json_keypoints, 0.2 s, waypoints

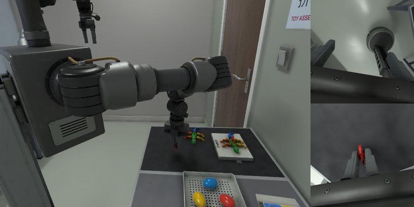R 486 -169 50, -1 0 -100, 42 -91 -1, 14. L 409 469 532, 0 0 -100, 0 -100 0, 110. Base. Camera -70 -653 590, 61 69 -39, 74 -67 -4
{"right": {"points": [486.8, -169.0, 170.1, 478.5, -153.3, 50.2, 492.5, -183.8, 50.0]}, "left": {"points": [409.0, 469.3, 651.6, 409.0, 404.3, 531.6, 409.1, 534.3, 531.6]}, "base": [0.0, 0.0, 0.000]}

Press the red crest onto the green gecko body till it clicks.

{"right": {"points": [543.5, -161.9, 171.0, 539.1, -153.1, 51.0, 548.3, -170.9, 51.0]}, "left": {"points": [409.0, 469.6, 651.5, 409.0, 404.5, 531.5, 409.1, 534.5, 531.5]}, "base": [0.1, 0.0, 0.000]}
